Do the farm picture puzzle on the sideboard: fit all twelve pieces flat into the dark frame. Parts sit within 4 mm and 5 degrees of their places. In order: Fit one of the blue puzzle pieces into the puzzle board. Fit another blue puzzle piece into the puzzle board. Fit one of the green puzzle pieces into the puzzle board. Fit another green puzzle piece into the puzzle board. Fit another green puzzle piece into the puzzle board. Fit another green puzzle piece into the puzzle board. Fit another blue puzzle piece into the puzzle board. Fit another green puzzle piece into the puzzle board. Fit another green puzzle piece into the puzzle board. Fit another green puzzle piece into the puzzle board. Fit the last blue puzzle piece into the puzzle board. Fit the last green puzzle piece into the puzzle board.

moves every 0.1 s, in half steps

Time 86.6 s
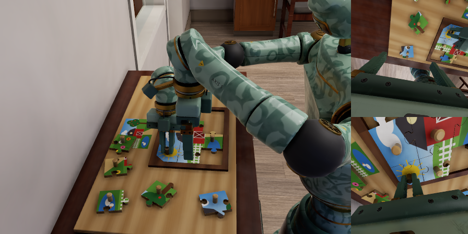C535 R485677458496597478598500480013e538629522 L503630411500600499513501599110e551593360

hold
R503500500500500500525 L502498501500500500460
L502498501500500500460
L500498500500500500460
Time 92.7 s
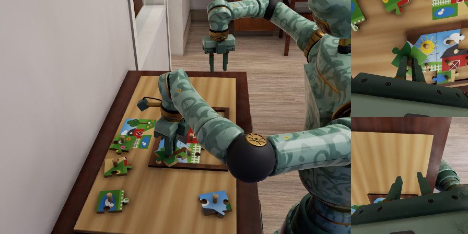C535 R532660555500600500599500514038e587617601 L489665448490599506552500585013e530614378

L542500630500544500500
L542498630500544500500
L542498630502542501500
L542498630502542501500
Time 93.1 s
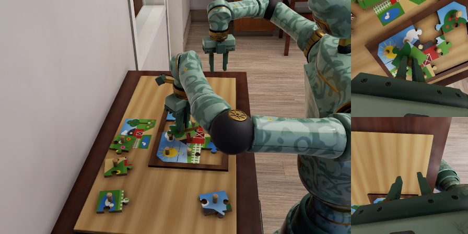C535 R532660555500600500599500514038e587617601 L498665475492599509576500565013e525614398

L542500630502544501500
L540498628502544501500
L538498624502540501500
L532502605502534501500
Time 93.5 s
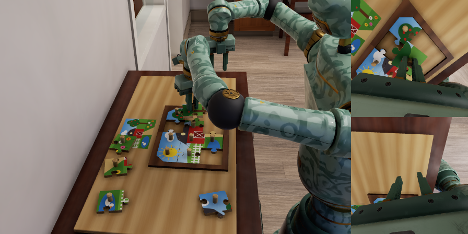C535 R532660556500600500599500514038e587617601 L506665502495599511592500538013e525615423

L525510578502526501500
L514524545502516501500
L504538518
L499538502
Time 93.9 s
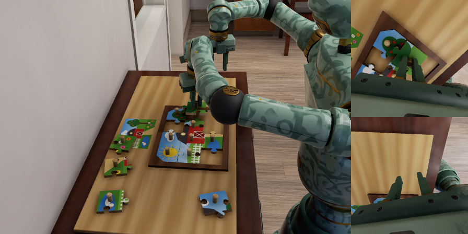C535 R532660555500600500599500514038e587617601 L509671510496599512596500529013e527620433

L500522497
L500506497500500500500
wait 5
L501500498
hold
hold
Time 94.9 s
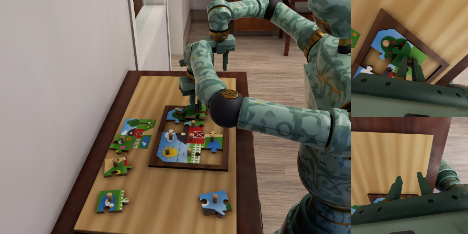C535 R532660555500600500599500514038e587617601 L509673510496599512596500529013e526622433

L501498498
hold
L500500500
L499506502
L499510502500500497500
L499508502
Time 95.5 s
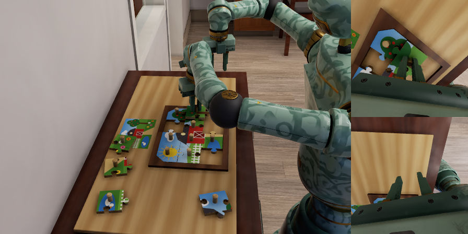C535 R532660555500600500599500514038e587617601 L509675510497599511596499529013e526623433

L500506500
L500504500
L501504498
L500506500
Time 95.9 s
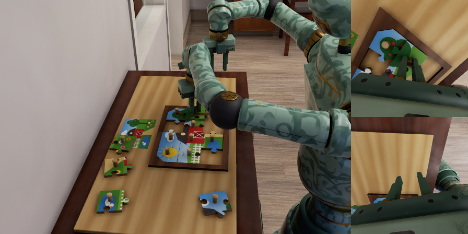C535 R532660555500600500599500514038e587617601 L508676510498599511596499529013e526624433

L500508500
L502508501
L503506500
L503504500
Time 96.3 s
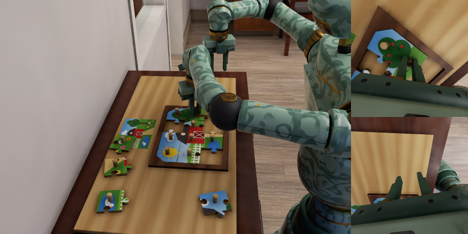C535 R532660555500600500599500514038e587617601 L508678510497599511596499529013e526625433

hold
hold
L500500500500500500525
hold
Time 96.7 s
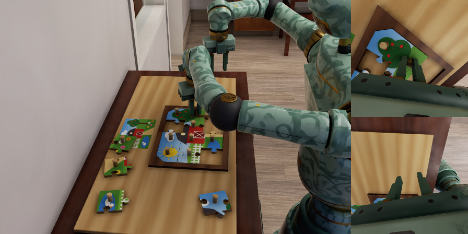C535 R532660555500600500599500514038e587617601 L508678510498599511596499529031e526625433

hold
hold
L503496500
L503478500
L500456497500502500500
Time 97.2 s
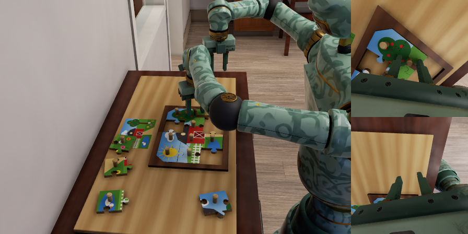C535 R532660555500600500599500514038e587617601 L509677510498599511596499529038e526624433

L488446486497510500500
L474448468493520500500
L452462447488536499500
L432478428486550499500
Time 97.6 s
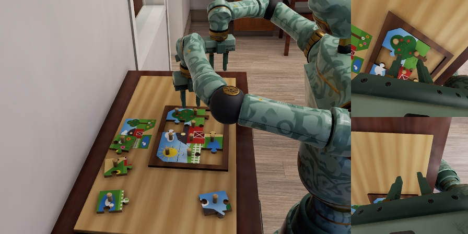C535 R532660556500600500599500514038e587617601 L503667504499600507599500514038e526619432

L419490414484558501500
L416496409483562503500
L412498406481564506500
L411498408481564509500
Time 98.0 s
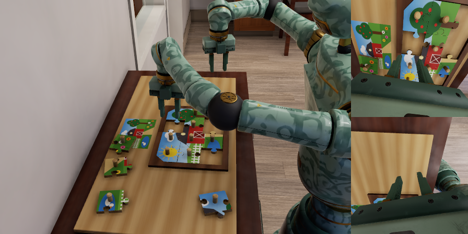C535 R532660555500600500599500514038e587617601 L485666486499600496595500470038e525621428

L411498408483564510500
L410498407483564513500
L410498407484564515500
L411498408485564517500
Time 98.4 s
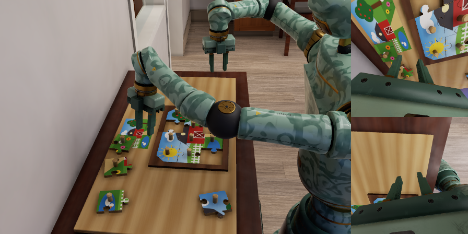C535 R532660555500600500599500514038e587617601 L466666466488598487572500430038e524624423

L413504412487562518500
L417512417490558517500
L434522434494546515500
L454522454496534512500
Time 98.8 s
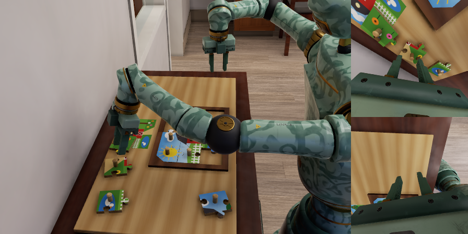C535 R532660555500600500599500514038e587617601 L450668449474596489538500408038e523628414

L475516477499518509500
L490504493499506504500
hold
hold
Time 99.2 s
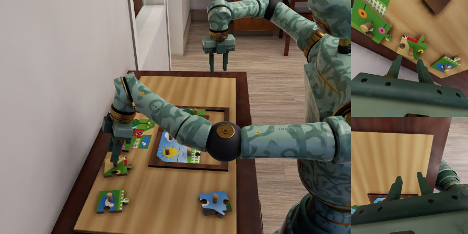C535 R532660555500600500599500514038e587617601 L447671446470595490530500405038e522630411

hold
L501500498
L501506498
L504522498
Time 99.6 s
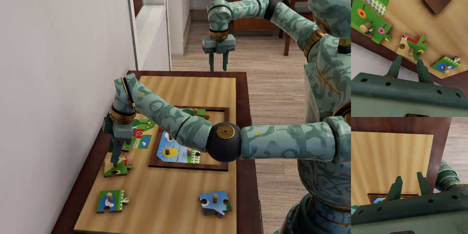C535 R532660555500600500599500514038e587617601 L447672446469595490530500405038e522630411

L504534498
L502536497
L501528498
hold
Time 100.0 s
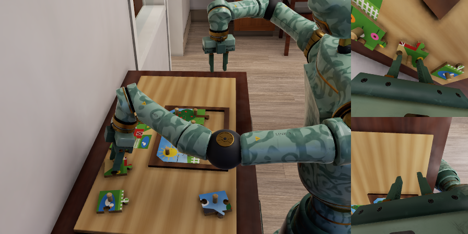C535 R532660555500600500599500514038e587617601 L447678446469595490530500405038e523634410

hold
hold
hold
L502500501500500500462
hold
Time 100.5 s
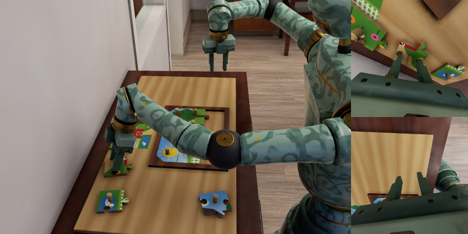C535 R532660555500600500599500514038e587617601 L447679446469595490530500405021e523634410

hold
L501498498
L501496498
L501476498e501482496
L503456500
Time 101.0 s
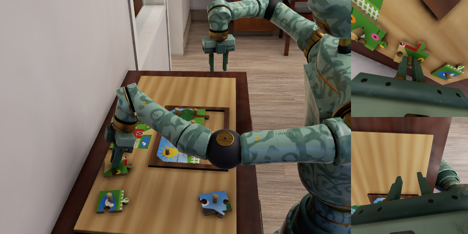C535 R532660555500600500599500514038e587617601 L447677446469595490530500405013e523633409

L515444506500486500500
L530448517500470500500
L549462528500448500500
L566478536501428498500
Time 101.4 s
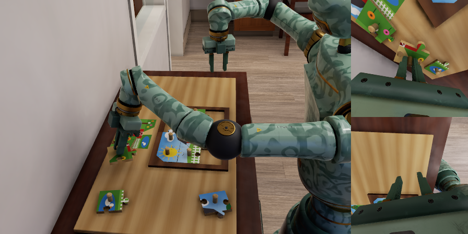C535 R532660555500600500599500514038e587617601 L453667449471594484550500413013e522627411

L579492541500416497500
L586496545500410497500
L587500547500406497500
L586498548501406498500
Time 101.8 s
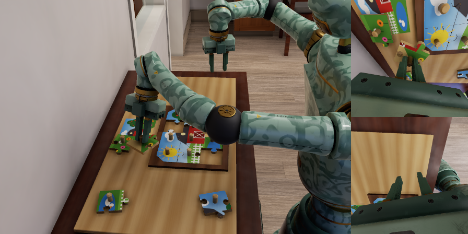C535 R532660555500600500599500514038e587617601 L469666458486595470591500459013e523622420

L586498548501406498500
L589498548501406498500
L589500548500406497500
L588500549502406497500
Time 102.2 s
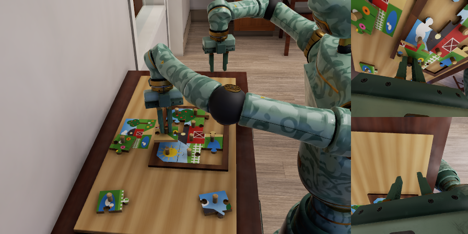C535 R532660555500600500599500514038e587617601 L487665468507594468597501525013e526614427

L585498550501406498500
L585498550501406498500e504484495
L587498551501406498500e495504479
L587498551502406497500e493504472
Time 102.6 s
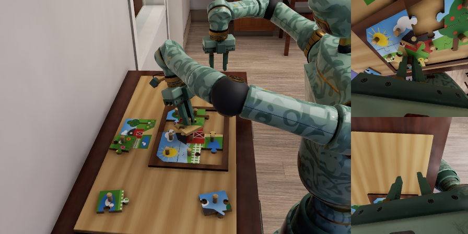C535 R532660556500600500599500514038e587617601 L505665479525595480560501580013e526610427

L583500549502408497500
L577498547501414498500
L562508538501432498500e497496478
L543518526501452498500e493516480
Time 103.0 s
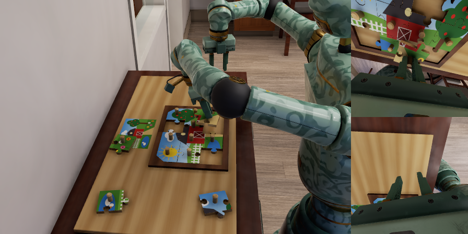C535 R532660555500600500599500514038e587617601 L520665488532595497505501600013e526607421

L524534515501474498500e491532486
L508542506503490500500e492530494
L502532501e495520496
Le498510496
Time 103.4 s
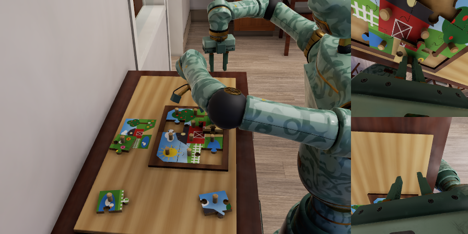C535 R532660555500600500599500514038e587617601 L523673490533594502493500600013e524613419

L500502500
hold
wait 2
L503500500
L503506500497500500500
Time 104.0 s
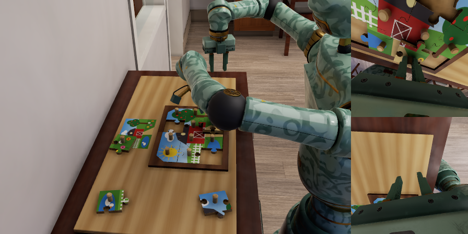C535 R532660555500600500599500514038e587617601 L523673490533595502493500600013e524614419

L503510500496498499500
L502508501
L500506500
L501506498
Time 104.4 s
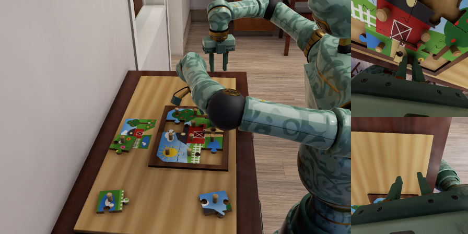C535 R532660555500600500599500514038e587617601 L523675491533594501493502600013e524614421

L501506498
L500506500
L500506500
L503506500
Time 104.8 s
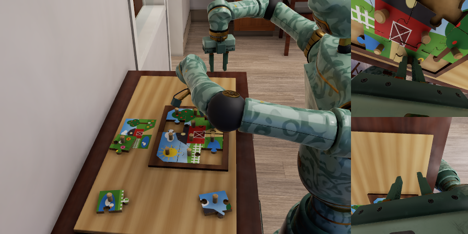C535 R532660555500600500599500514038e587617601 L523677490533594501493502600013e524615421

L503506500500502500500
hold
L500498500500500500500
hold
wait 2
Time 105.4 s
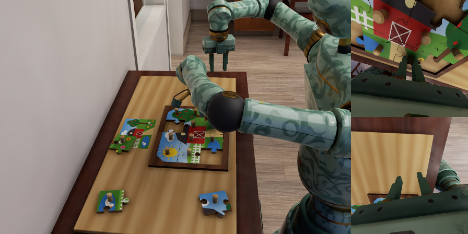C535 R532660555500600500599500514038e587617601 L523678490533594501493502600013e524616421

hold
hold
L501500498500500500525
hold
hold
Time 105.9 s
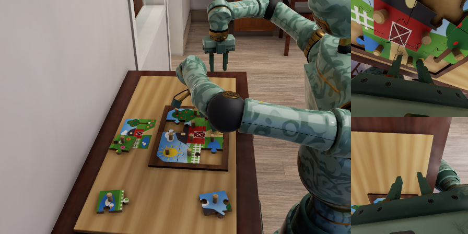C535 R532660555500600500599500514038e587617601 L523678490533594501493502600038e524616420

hold
L500498500
L502480501
L501458498
L491446486499498504500
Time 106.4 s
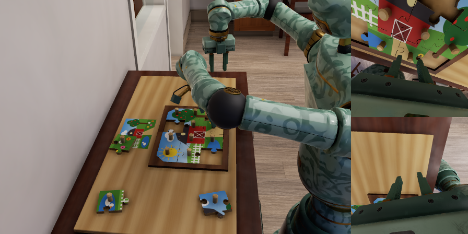C535 R532660556500600500599500514038e587617601 L523672490533594501493502600038e525613420

L474448471500496507500
L450462446500492510500
L430478426499490514500
L416492411497488518500
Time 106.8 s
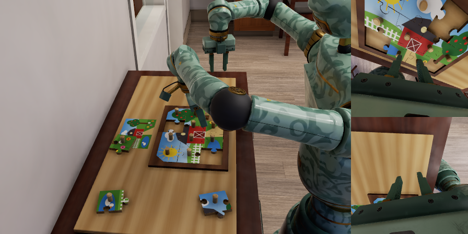C535 R532660555500600500599500514038e587617601 L511665478524597502487501599038e525608411

L411498405497486520500
L409502404497486520500
L408502403496486519500
L408502403495486521500
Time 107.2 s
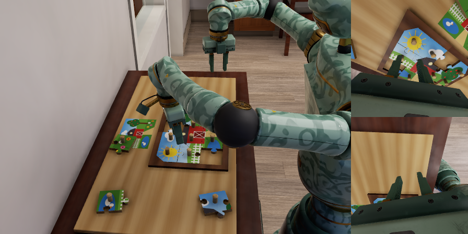C535 R532660555500600500599500514038e587617601 L491666457510599502476501597038e526608397

L408502403495484521500
L408500403495484521500
L408500403493486520500
L406498401493486520500
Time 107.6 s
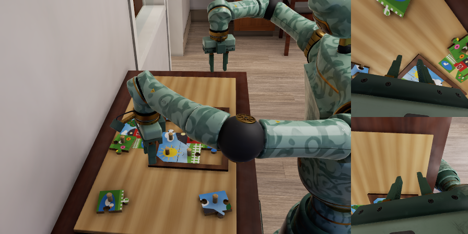C535 R532660555500600500599500514038e587617601 L472666437496600498466501594038e527610389

L406498404492486521500
L410504407492486521500
L413512412493486520500
L430520429494488515500
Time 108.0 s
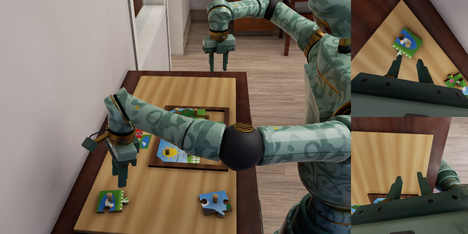C535 R532660555500600500599500514038e587617601 L453668417484598492456500590038e527614387

L449524451495492511500
L473518476497496508500
L490506493
hold
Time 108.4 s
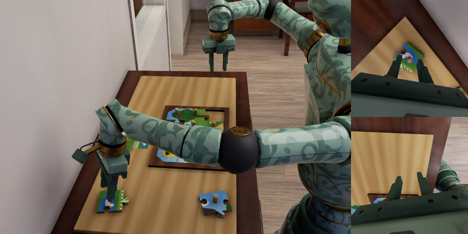C535 R532660555500600500599500514038e587617601 L448671412480598490454500589038e526618389

hold
hold
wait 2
L500498503
hold
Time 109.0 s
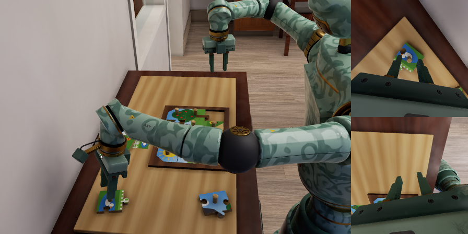C535 R532660555500600500599500514038e587617601 L448671413480597490454500589038e526618389

hold
hold
L503514500
L503530500
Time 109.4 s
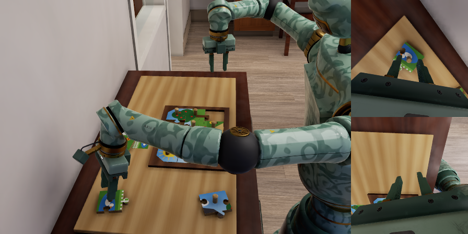C535 R532660555500600500599500514038e587617601 L449673413480597490454500589038e526618389

L501534498
L500528500
L500516500
hold
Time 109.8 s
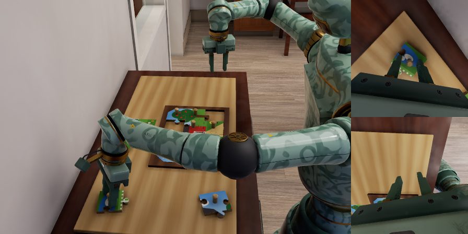C535 R532660555500600500599500514038e587617601 L448678413480597490454500589038e526621389

hold
hold
L503500500500500500462
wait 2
L500498500
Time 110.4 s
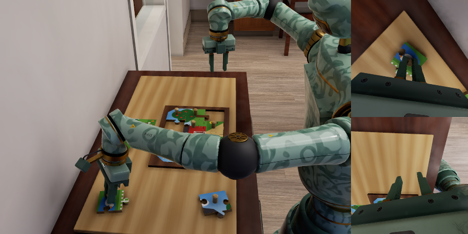C535 R532660555500600500599500514038e587617601 L449679413480597490454500589013e526621388

hold
hold
L503486500
L503464500
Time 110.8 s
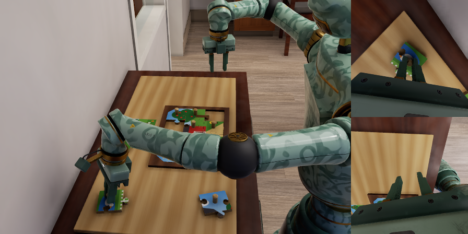C535 R532660555500600500599500514038e587617601 L448678413480597490454500589013e526621389

L506448502500508500500
L516446509500520500500
L531456518500540500500
L547472527500560500500e519484450
